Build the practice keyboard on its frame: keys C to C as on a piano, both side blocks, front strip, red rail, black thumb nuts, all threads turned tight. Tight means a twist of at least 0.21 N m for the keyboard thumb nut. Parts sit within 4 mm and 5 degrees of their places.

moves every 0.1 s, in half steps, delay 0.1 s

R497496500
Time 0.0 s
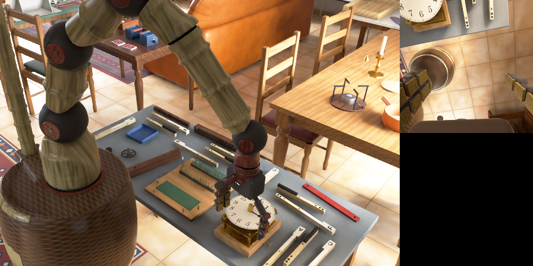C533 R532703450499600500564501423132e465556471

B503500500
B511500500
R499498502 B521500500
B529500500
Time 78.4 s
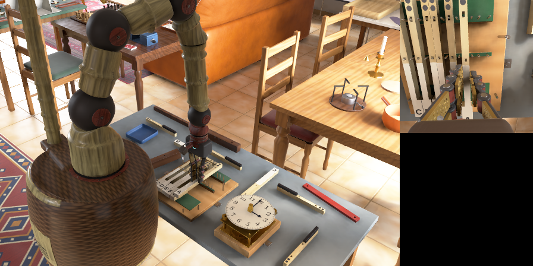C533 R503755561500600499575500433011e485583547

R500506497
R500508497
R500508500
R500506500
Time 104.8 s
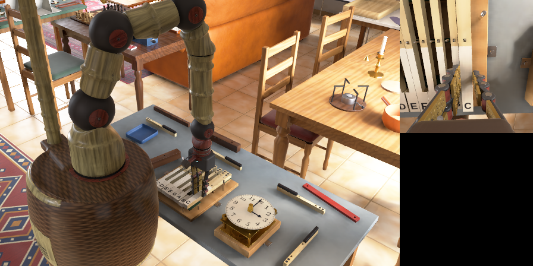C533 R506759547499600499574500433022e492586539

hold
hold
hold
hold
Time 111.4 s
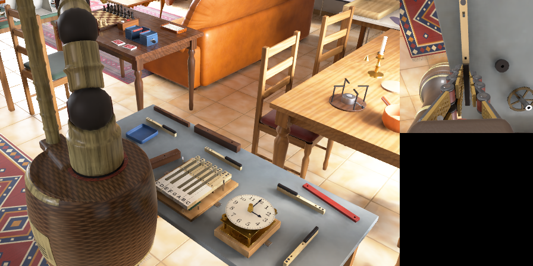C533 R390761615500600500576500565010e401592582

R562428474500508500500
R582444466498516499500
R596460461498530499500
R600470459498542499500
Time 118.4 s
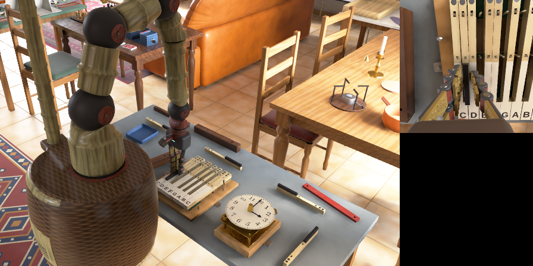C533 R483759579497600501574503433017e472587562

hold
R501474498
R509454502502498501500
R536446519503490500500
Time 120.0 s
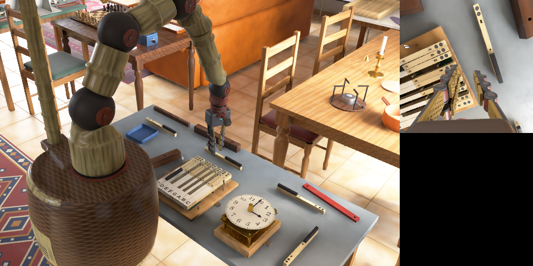C533 R523747602499600500586501552026e485587561

R573512539501456498500
R554520528501476498500
R529524514
R510516503
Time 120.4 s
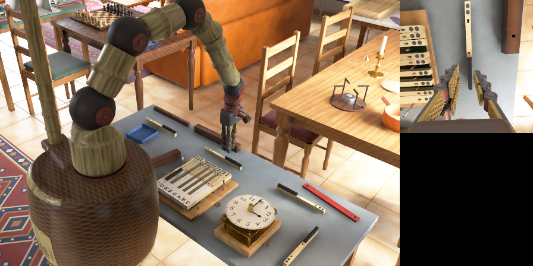C533 R536751609499600499568501573026e492595565

hold
hold
R498496496501500498500
hold
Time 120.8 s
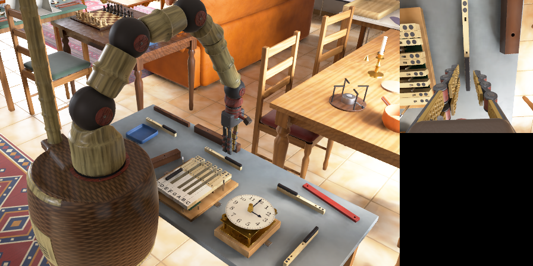C533 R537752609500600500569500573026e493598566

hold
R500514500
R499532502
R499548502
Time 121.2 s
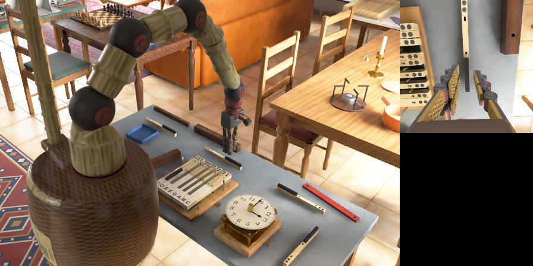C533 R537754609500600500568500573026e493598566

R500548503
R498540499
R500526497
R498512496
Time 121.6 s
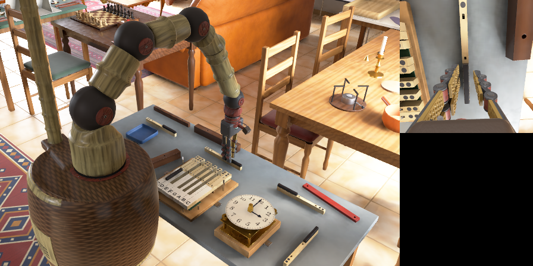C533 R537764610500600500569500573026e495606569

hold
hold
R500496497500500500474
hold
hold
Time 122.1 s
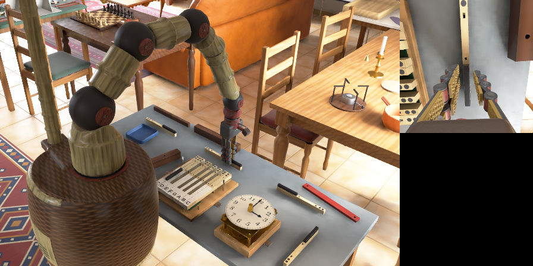C533 R537765610500600500569500573027e496608569

hold
hold
hold
hold
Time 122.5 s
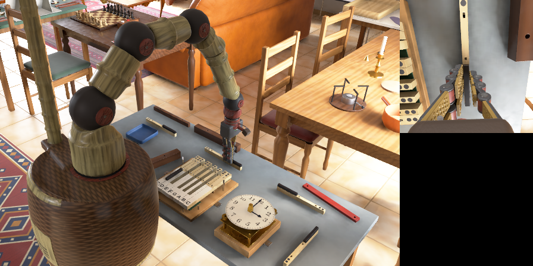C533 R537766610500600500569500573012e496608569

hold
hold
hold
hold
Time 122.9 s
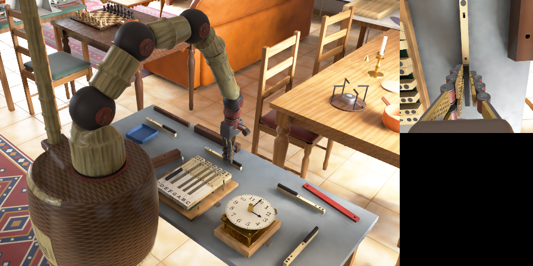C533 R537766610500600500569500573011e496608569

hold
R500474497
R498450496
R487424490
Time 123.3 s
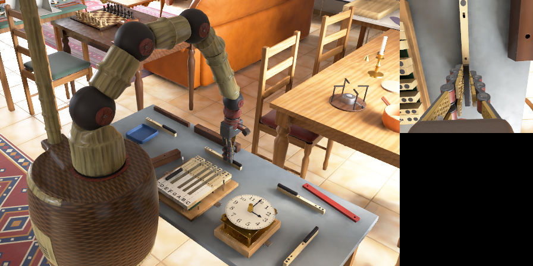C533 R537764610500600500569500573010e495607569

R469418477500504500500
R450430463500518500500
R439450452499536502500
R439470452500548503500
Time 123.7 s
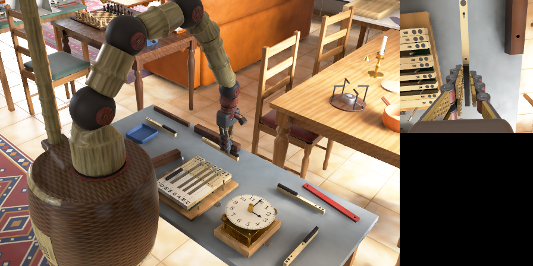C533 R531749606501600501572499569010e489592564

R445480460500554503500
R451488461499556502500
R456490465499556502500
R456492465499556502500
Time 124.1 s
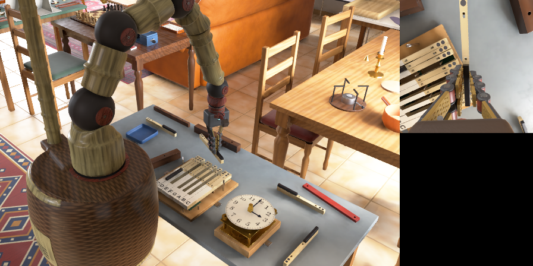C533 R519745597501600500593499537010e483584559

R455494467500558503500
R455494467500558503500
R458496466500556500500
R456498465500556500500
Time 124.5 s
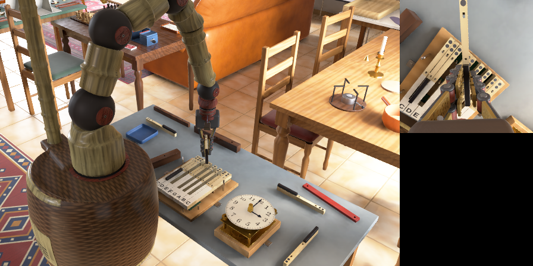C533 R510744591500600500600500496010e479580557

R453498465500556500500
R449502462500556503500
R447504458500554503500
R442508454499548502500
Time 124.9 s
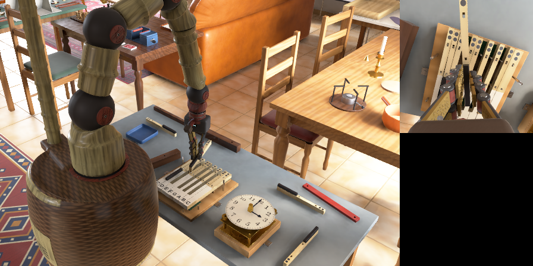C533 R500745584500600499590500457010e475577555

R439512455499538502500
R453520465500522500500
R474524478
R490518490
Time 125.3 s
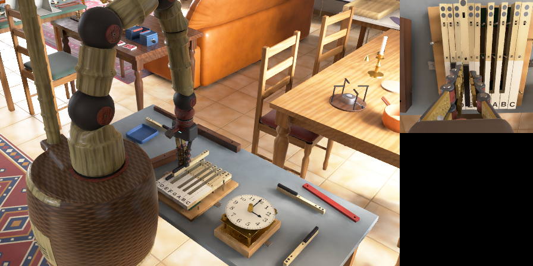C533 R489748575500600499575500434010e472577555

hold
R500496497
hold
hold
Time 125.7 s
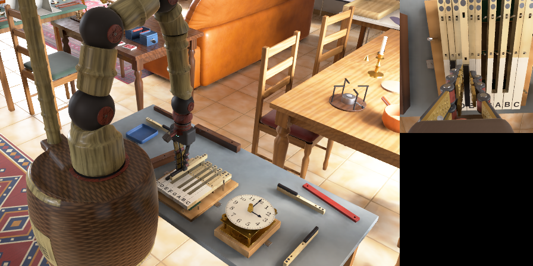C533 R488750574499600499575500433010e472579556

hold
R501498498502500501500
R502500501502502501500
R500504500502502501500
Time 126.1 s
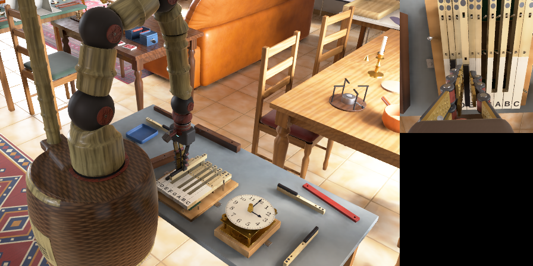C533 R488750574499600499575500434010e473579556

R500506497
R501508496
R501506498
R500506497
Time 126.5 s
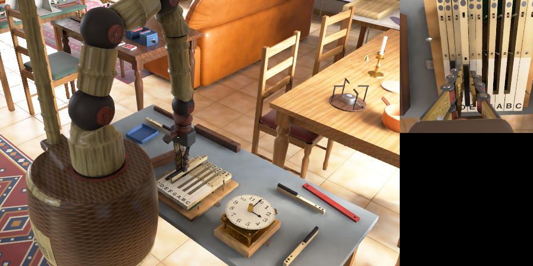C533 R488752574499600500574501433010e474581556

R500506497
R500508497
R500508497
R500508497
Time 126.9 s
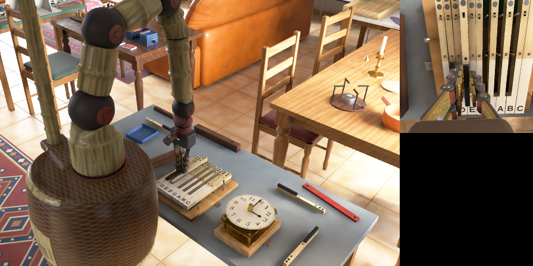C533 R488754574499600500574501433010e474583557

R500508497
R500508497
R500506497
R500506497
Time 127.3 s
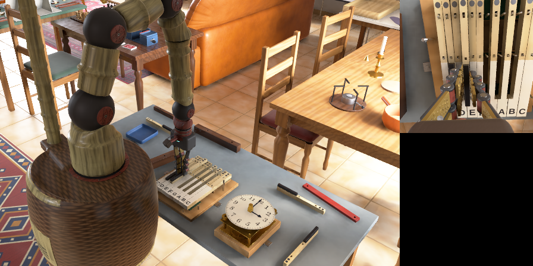C533 R488757574499600500574501433010e475585558

R500508497
R500506497
hold
hold
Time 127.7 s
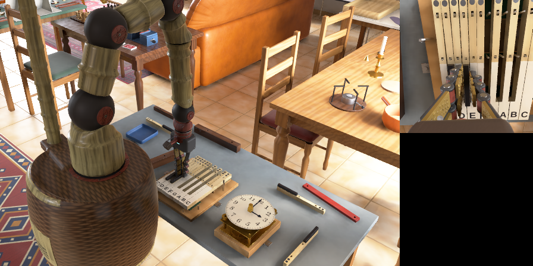C533 R488759574499600500574501433010e476587559

R500496497500500500510
R500496497500500500507
hold
hold
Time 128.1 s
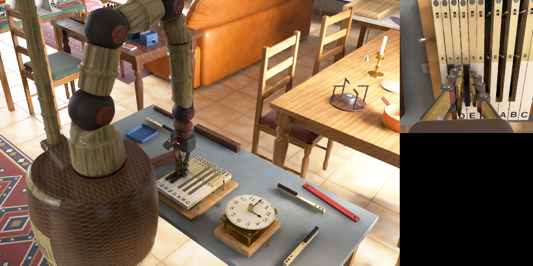C533 R488759574499600500574501433010e476587559

hold
hold
hold
hold
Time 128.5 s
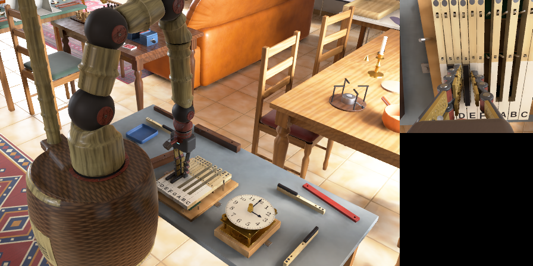C533 R488759574499600500574501433018e476587559

R499474502
R497452510
R489446544502496501500
R478456576502490501509
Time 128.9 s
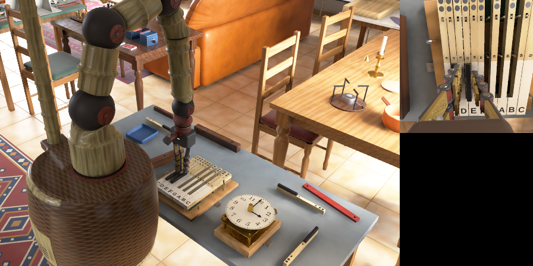C533 R488753576499600500574501433018e474583558

R476466607500474500500
R473476617500456500500
R471482620500442500500
R470484617500434500500
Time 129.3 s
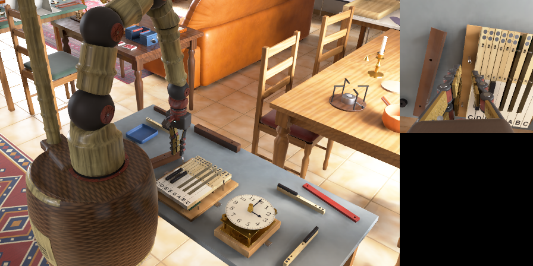C533 R482747599499600499588500452020e465579565

R470486615502428501500
R472488611503426500500
R473492610503426500500
R473496610503426500500
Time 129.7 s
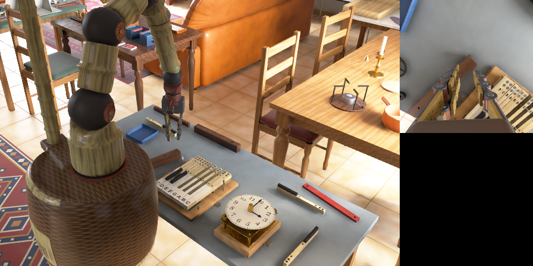C533 R476745623500600498600500502027e458583575

R472502611502426501500
R471504616503428500500
R470506617503434500500
R470506615504442501500
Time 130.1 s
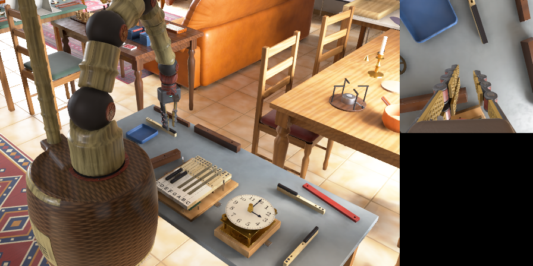C533 R470746647501600499585500552027e453591585

R473508607504458501500
R477512595503474500500
R484520565502488501500
R492526534
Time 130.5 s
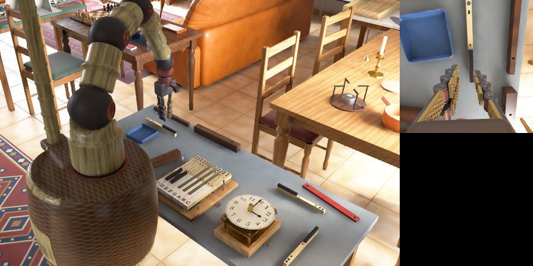C533 R465749670501600499568500574027e448603596

R497516510
hold
hold
hold
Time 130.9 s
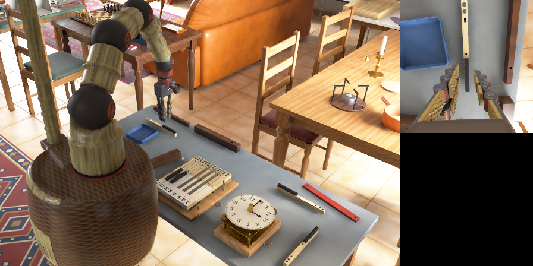C533 R464752673500600500567500574027e448609599

R500516497
R501534498
R501546496
R501544498
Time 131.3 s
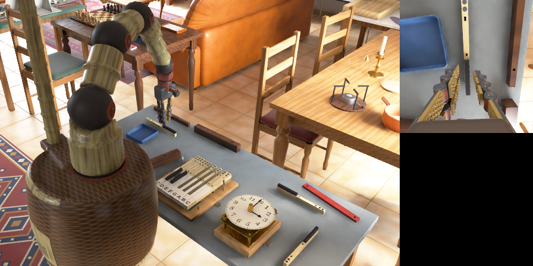C533 R464757672500600499568501574027e448612600

R500538497
R500526497
R500510497
hold
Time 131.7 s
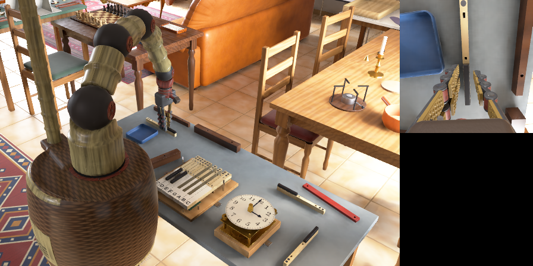C533 R464765673500600500568501574027e449618602

R500496497
R500496497501500498473
hold
R500496497
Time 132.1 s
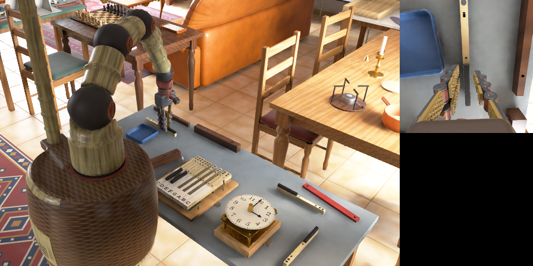C533 R464766672500600500568500574027e449619602

hold
hold
hold
hold
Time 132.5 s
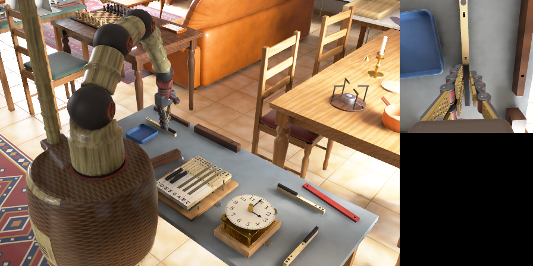C533 R464766672500600500568500574012e449619602

hold
hold
hold
hold
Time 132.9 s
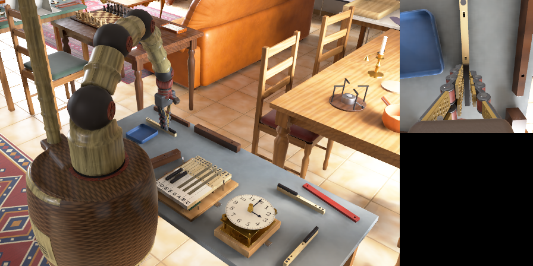C533 R464766672500600500568500574011e449619602

hold
hold
hold
R500494497
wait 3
R500472497
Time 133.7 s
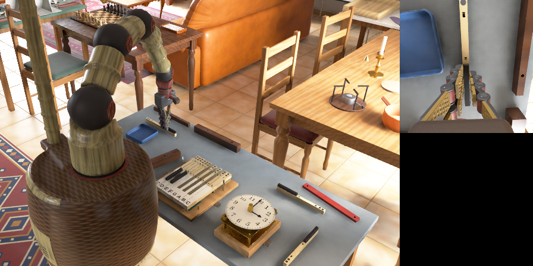C533 R464765672501600500568500574011e449618602

R502444494
R507420478
R513416452499502502500
R522426424499508502500
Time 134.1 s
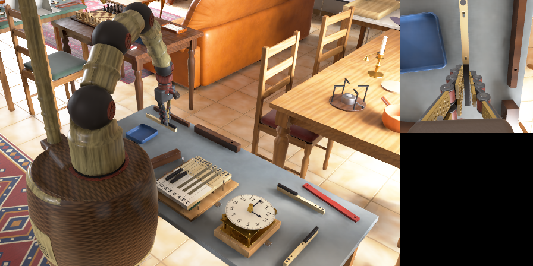C533 R465757671501600500568499574011e449610599

R527444403499518502500
R531462391497532500500
R531470391497542500500
R531476391497552500500
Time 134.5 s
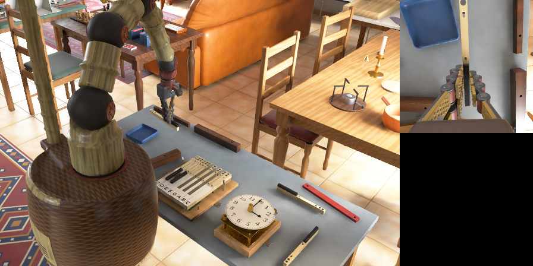C533 R470744653500600501576499564011e452593588

R529480390497558500500
R530482393497560500500
R529486397498560499500
R528492399498560499500
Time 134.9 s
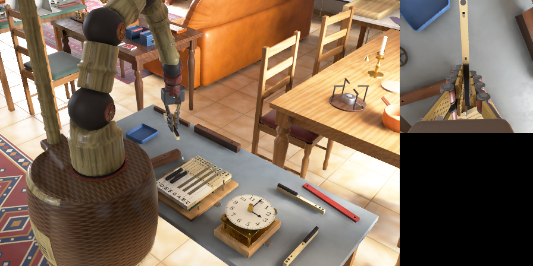C533 R477740631500600500596500530011e456583576

R527496400499560502500
R529500400499560502500
R531502398500560500500
R529506394498558499500
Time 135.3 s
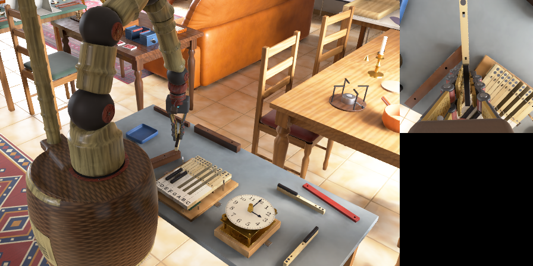C533 R483740610500600500599500486011e461577567

R528510391497558500500
R531514388497552500500
R532516389498546499500
R530518395498532499500
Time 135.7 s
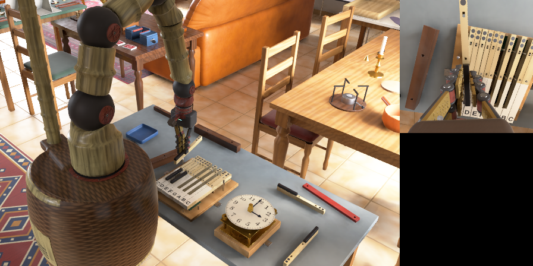C533 R489743588499600500585501447010e468575557

R526520405498520499500
R518526431
R510528460498502499500
R504518485
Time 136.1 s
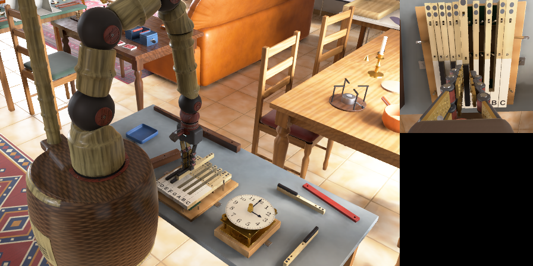C533 R495747569499600500574501433010e476577550

R501504496
hold
hold
hold
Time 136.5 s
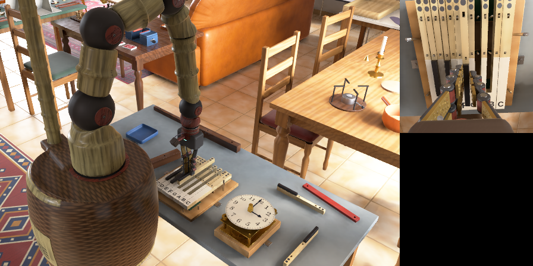C533 R495750567499600499574500433010e477579550

R501500498502500501500
R501502498502502501500
R501504498
R501506498
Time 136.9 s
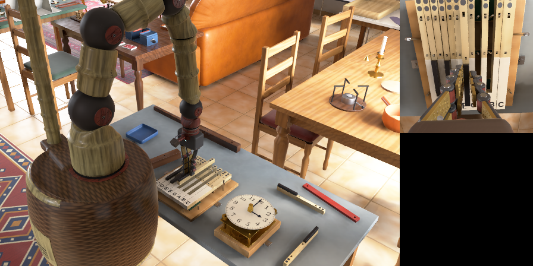C533 R495751567499600499574500433010e478580550

R500508497
R500508497
R500508497
R498508496
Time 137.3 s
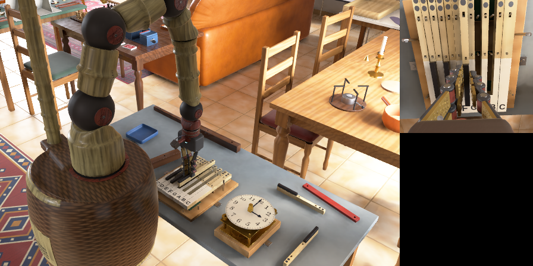C533 R495753567499600499574500433010e479582551

R498508496
R500508497
R500508497
R500508497
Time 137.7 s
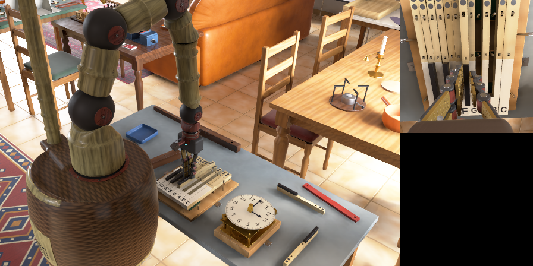C533 R495755567499600500574500433010e480584552

R500508497
R500508497
R500508497
R500506497
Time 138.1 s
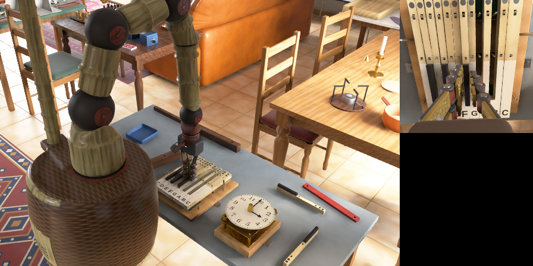C533 R495758567499600500574500433010e481586553

R500502497
hold
hold
R500498497500500500510
